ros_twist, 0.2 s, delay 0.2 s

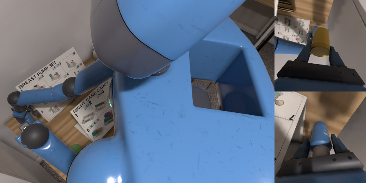R 671 -142 89, 21 0 -98, 0 100 0, 69. L 449 37 387, 51 -28 -81, 50 87 2, 57. Base. Camera 60 258 1131, -3 -55 -83, -99 -10 10

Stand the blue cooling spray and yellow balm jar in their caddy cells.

right_twist: {linear: {x: 0.000, y: 0.000, z: 0.000}, angular: {x: 0.00, y: 0.00, z: 0.00}}
right_gripper: {position: 0.062}
left_twist: {linear: {x: 0.000, y: 0.000, z: 0.000}, angular: {x: 0.00, y: 0.00, z: 0.00}}
left_gripper: {position: 0.051}
cmd_vel: {linear: {x: 0.000, y: 0.000}, angular: {z: 0.00}}
